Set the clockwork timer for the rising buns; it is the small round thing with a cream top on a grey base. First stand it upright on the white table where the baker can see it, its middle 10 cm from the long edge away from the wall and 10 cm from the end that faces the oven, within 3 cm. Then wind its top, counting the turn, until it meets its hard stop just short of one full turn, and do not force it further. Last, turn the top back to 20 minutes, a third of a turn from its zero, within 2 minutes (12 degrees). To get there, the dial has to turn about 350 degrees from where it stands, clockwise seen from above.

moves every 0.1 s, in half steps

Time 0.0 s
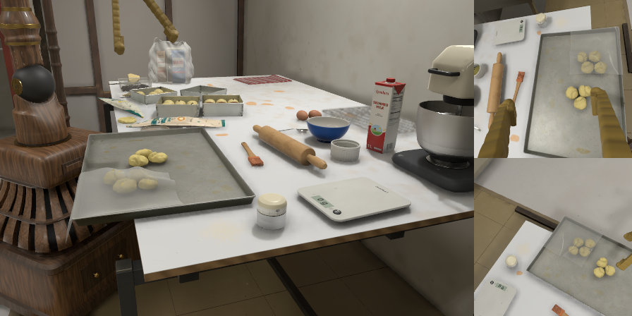C521 R437524534537586466414518452140

hold
R508502487499498498500
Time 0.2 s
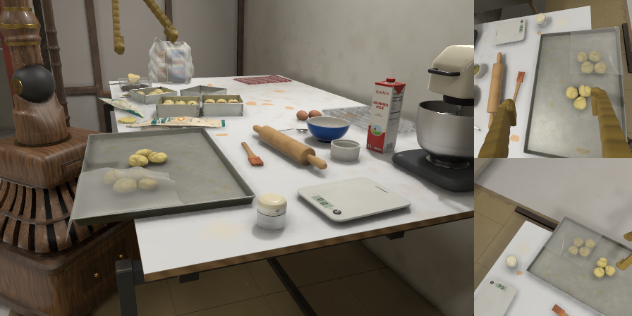C521 R437524534537586466414518452140

R522506465496498498500
R536514444493496497500
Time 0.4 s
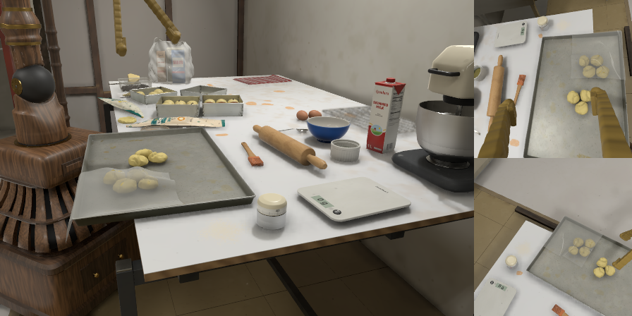C521 R439525531538586465415518451140

R546520430491494497496
R549524420489494495500
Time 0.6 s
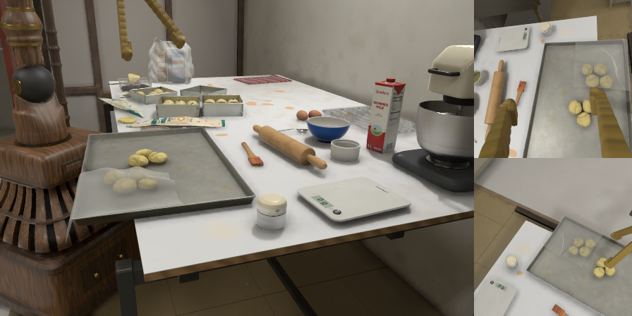C521 R446528521540584463416517448136

R552528416488492493496
R551532415487492495500
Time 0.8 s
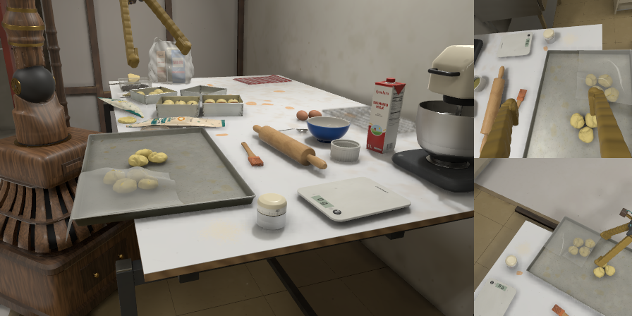C521 R451531512543582461418517445132

R549534416487492495495
R549538416487492495500
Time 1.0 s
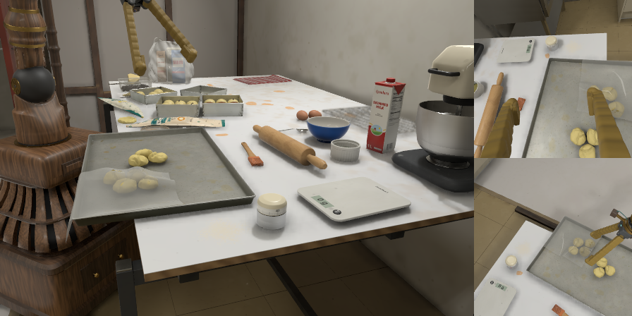C521 R457535503545579460420516441127

R547540417488492496495
R547542417488492496500
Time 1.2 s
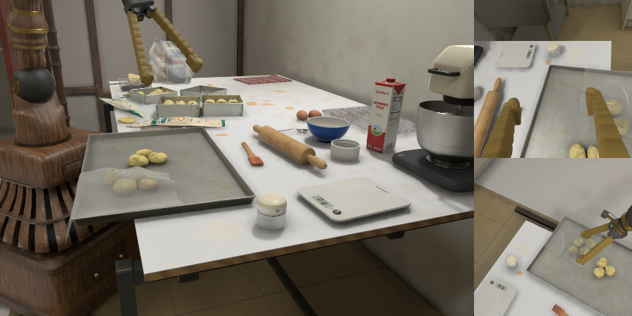C521 R461539496547578458422514439123

R547542417487492495495
R540540427487492495500
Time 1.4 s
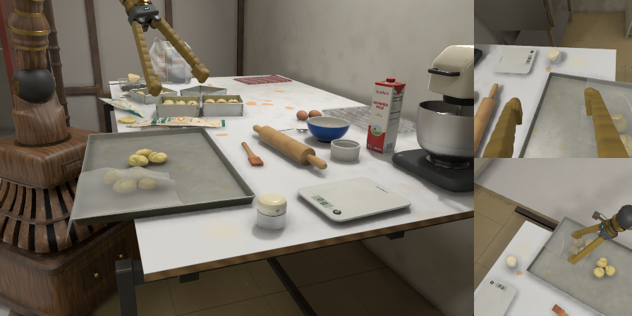C521 R467545485550575456425512435118

R533532441489494495500
R528524449492494496500
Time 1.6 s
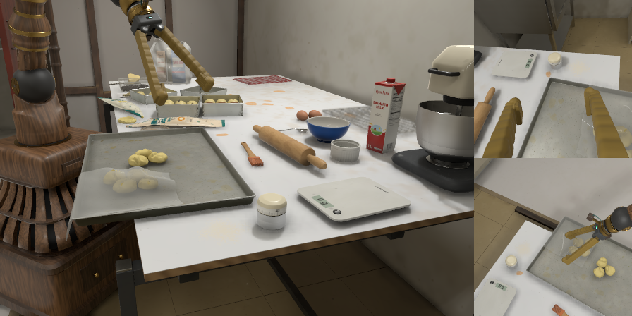C521 R471548480552573455426511433118

R524522454493494497496
R518520463494496499500
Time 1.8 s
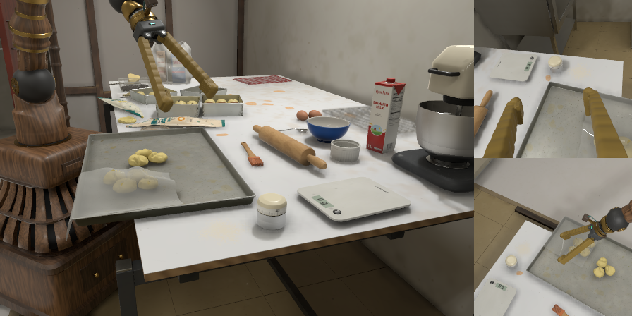C521 R473551476553572455427510432115

R514514471496496498500
R512512475495498496500
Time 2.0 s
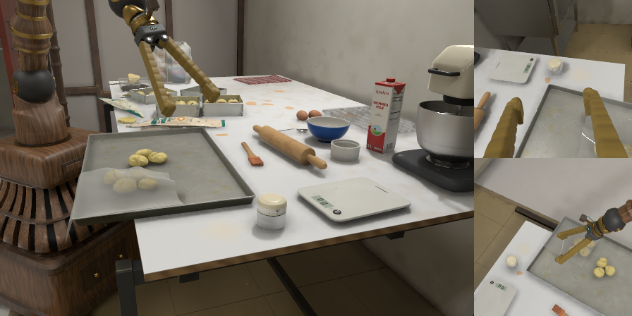C521 R475553473554571454428510431114

R512510475495498496500
R515512475494498499500
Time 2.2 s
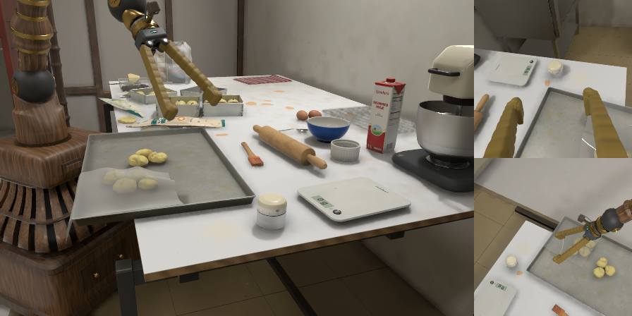C521 R476554470555569454429509430114

R516514477497496499500
R522522468494496499496
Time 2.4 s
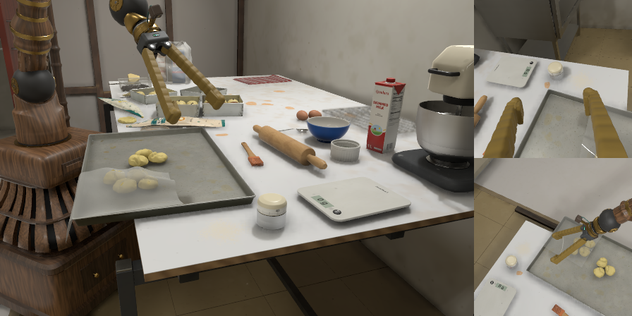C521 R478556467556569453430508429114

R534538447491492497500
R546550432488490493493
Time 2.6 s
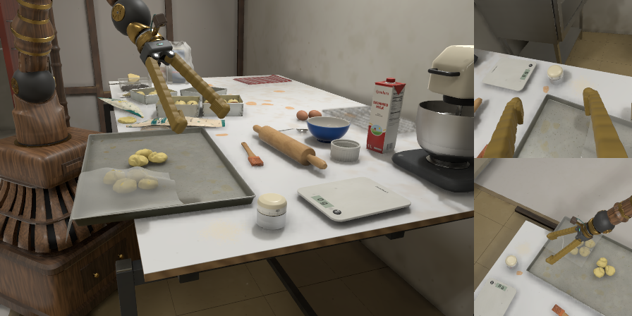C521 R483561461558566453433506426114

R553554429487490495500
R556554433487490495500
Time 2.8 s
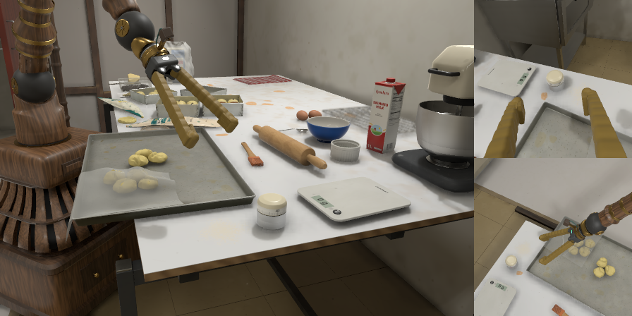C521 R489567453561563452436504423107

R556554437485488493495
R554550444487490492500
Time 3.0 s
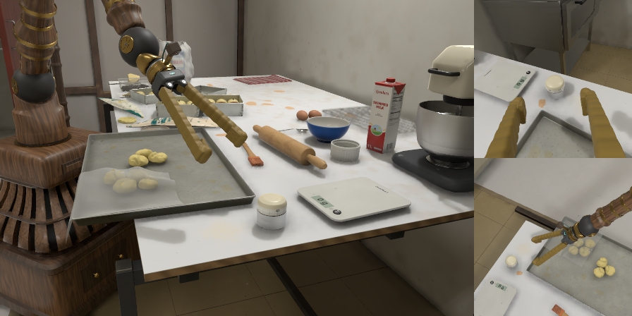C521 R495573446564560452440501420105

R549546452491494494500
R543538463
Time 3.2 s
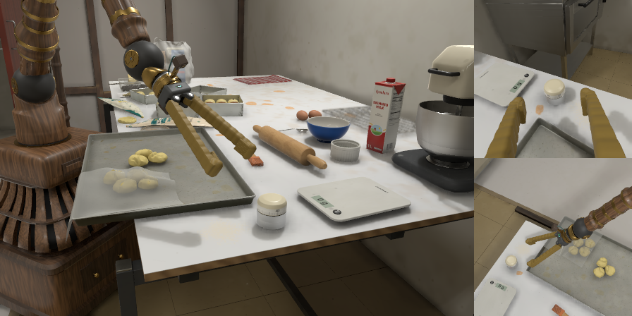C521 R499577442566558452441501419105

R535530473
R525518480
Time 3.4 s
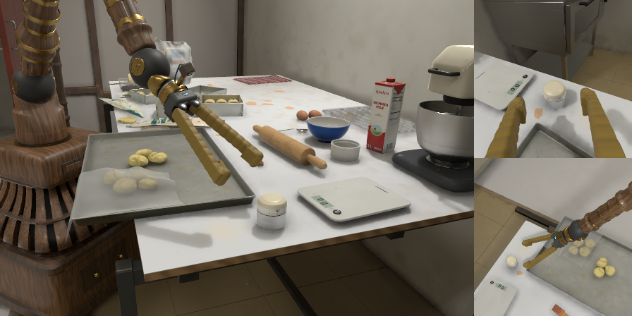C521 R504581439566558452441500419105

hold
R502500499
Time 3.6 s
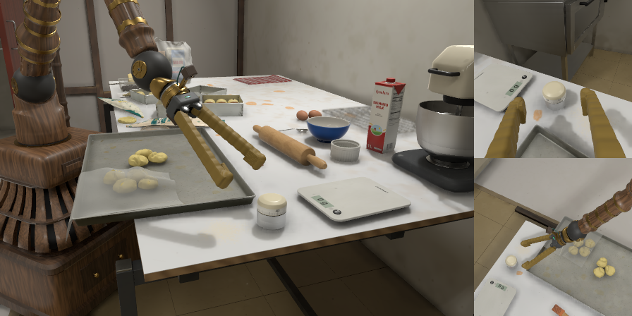C521 R504581438566557452441500419105

hold
hold
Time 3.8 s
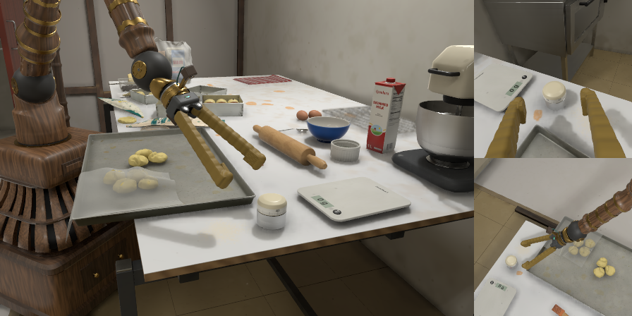C521 R504581438566557452441500419105

R517514486
R536528471498500501500
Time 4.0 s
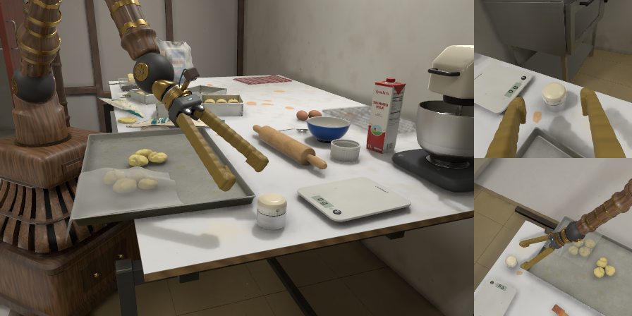C521 R507584436566558452441500419105

R547538466
R548536464499498498482
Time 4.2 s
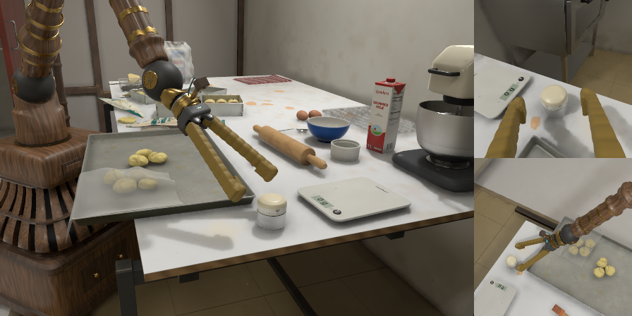C521 R512588432566558452441500419105

R542536466
R536530471499500498475
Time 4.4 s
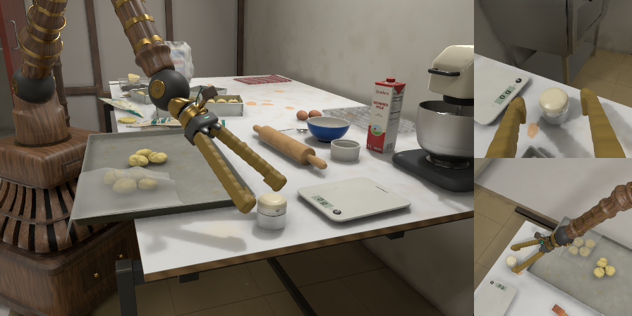C521 R517591428567557452442500419105

R530522480
R521518485
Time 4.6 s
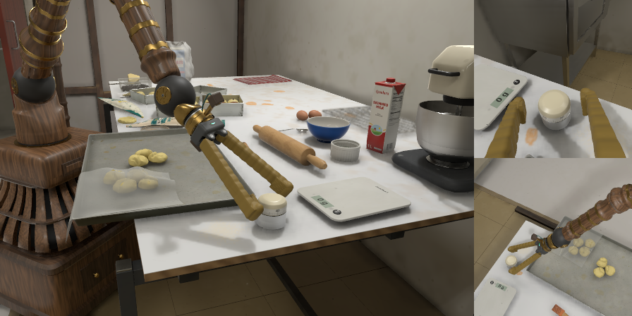C521 R520594427567557452442500419105

R510508490
hold
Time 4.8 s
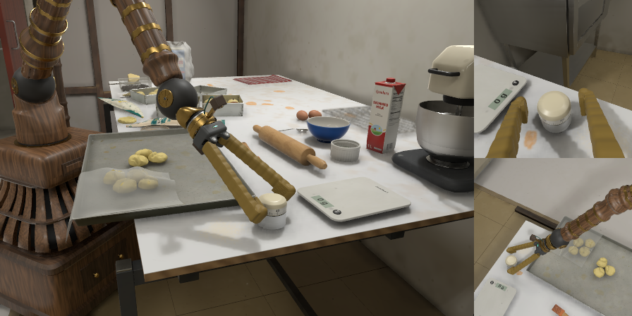C521 R521595426567557452441500419098

R500500500
R500500500500500500460
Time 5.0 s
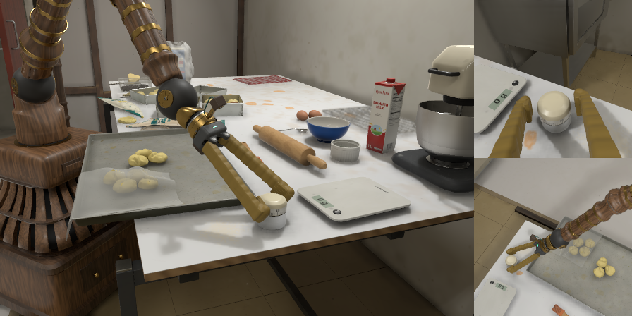C521 R521595426567557452441500419077

R500500500500500500466
hold
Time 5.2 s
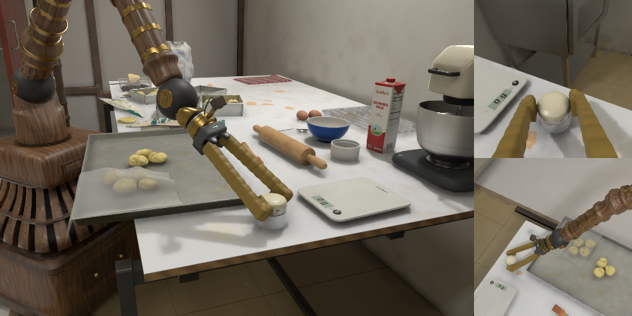C521 R521595426567557452441500419061

hold
hold
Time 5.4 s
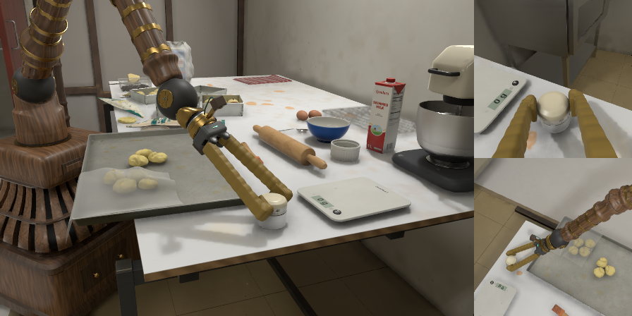C521 R521595426567557452441500419060

hold
R498496501500500500490
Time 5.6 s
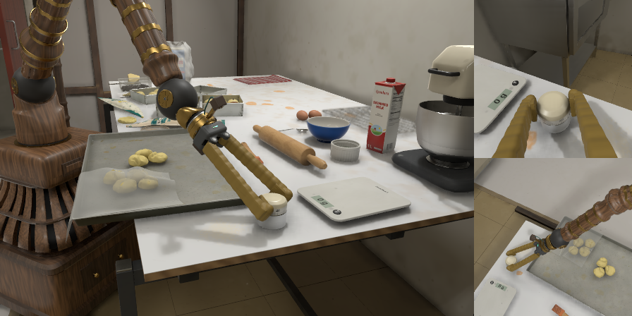C521 R521595426567557452441500419060

R498484501500500500490
R497468499500500500490
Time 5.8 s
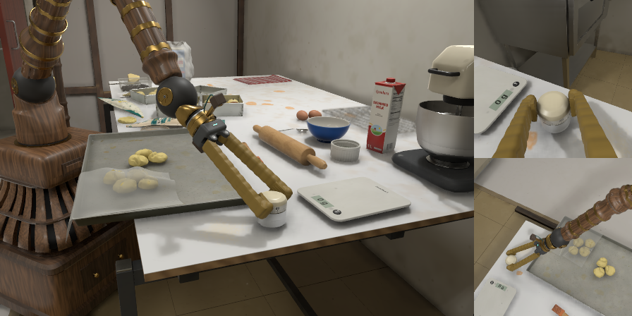C521 R520594426567557452441500419060

R491458497
R482458495
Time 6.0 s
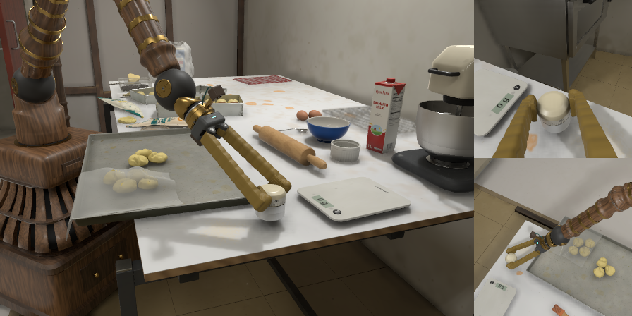C521 R519588425567557452441500419060

R485472496
R494490499
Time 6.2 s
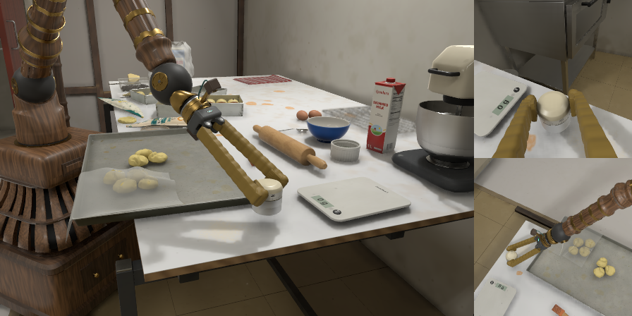C521 R518586425567557452441500419060

R500498500
hold
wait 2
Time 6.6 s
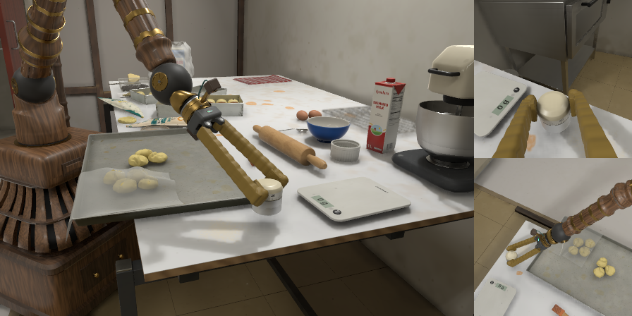C521 R518586425567557452441500419060

R471494493500502500500
R438490484
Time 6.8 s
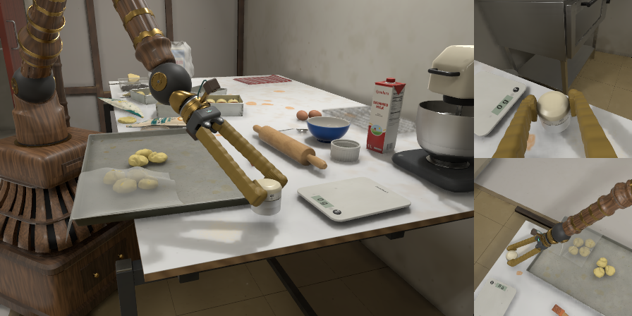C521 R515586424566557451441500419060

R417490477500504500500
R405492475500508500500
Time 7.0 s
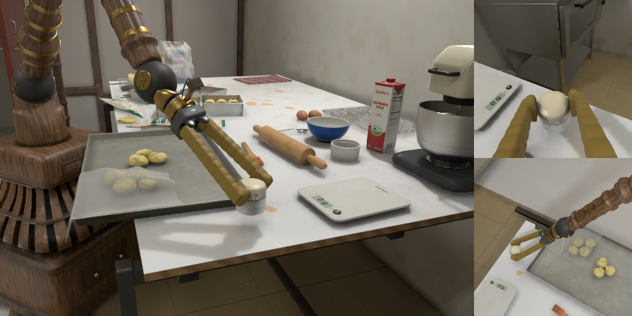C521 R507585422566556450440500420060

R401494473501510502500
R400496471501510502500
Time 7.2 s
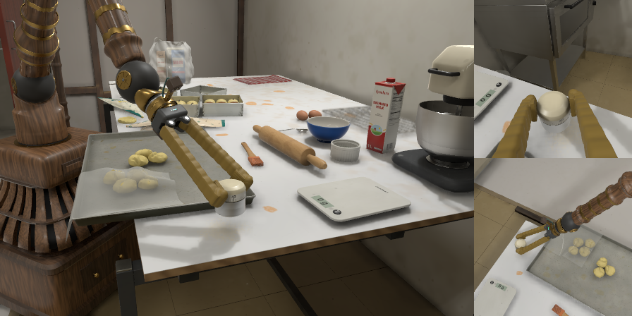C521 R496584419564556448437500422060

R407502474499510503500
R414508477498508501500
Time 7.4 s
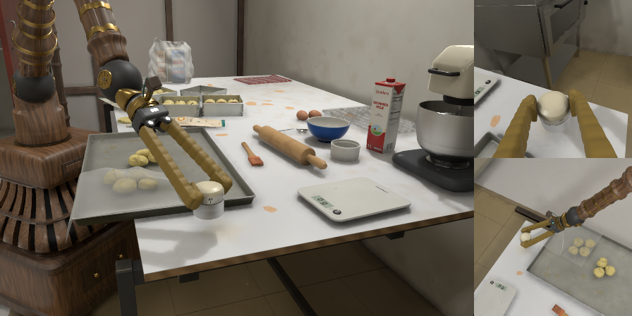C521 R488584417563557447435500424060

R425512479500506500500
R437520482501504502500
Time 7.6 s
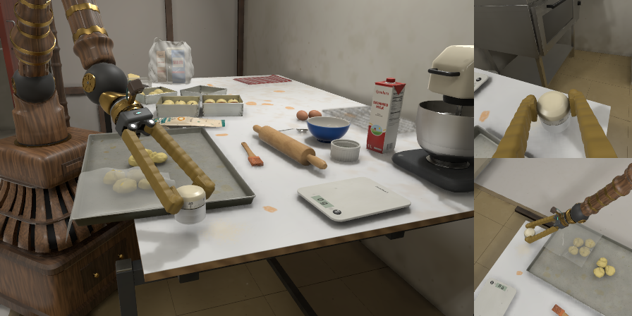C521 R479585414562556445434500425060

R458530488
R477536494
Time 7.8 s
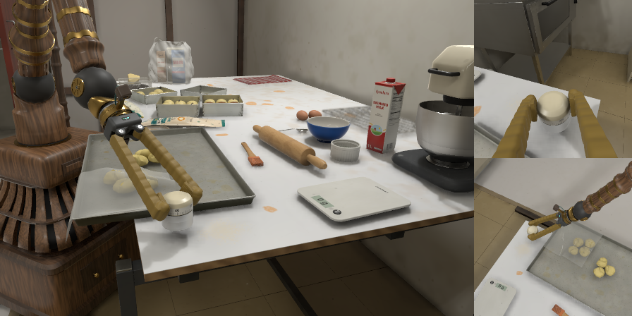C521 R472588413561557445433500426060

R489532498
R496526498500502500526
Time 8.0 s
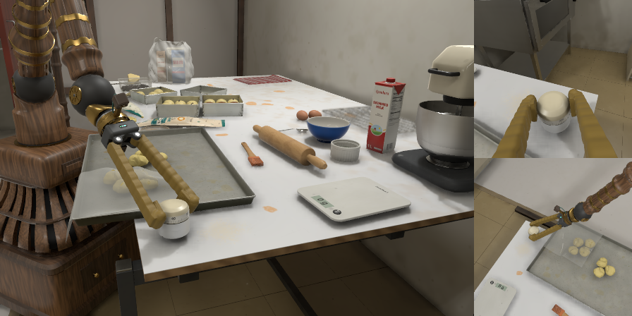C521 R470593412561557444433500426060

R499516498
hold
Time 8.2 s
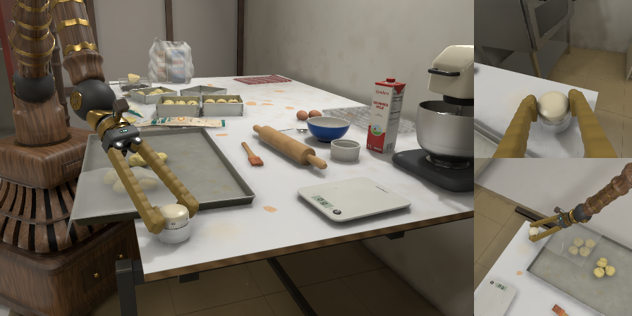C521 R470595412560557444432500427060

hold
hold
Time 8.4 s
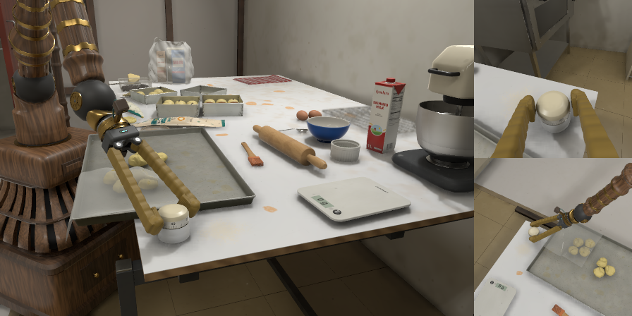C521 R470595412560557444432500427073

hold
hold
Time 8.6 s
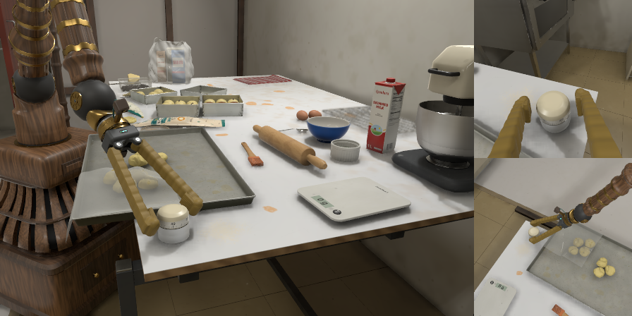C521 R470595412560557444432500427086

hold
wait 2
R498498501506504508500
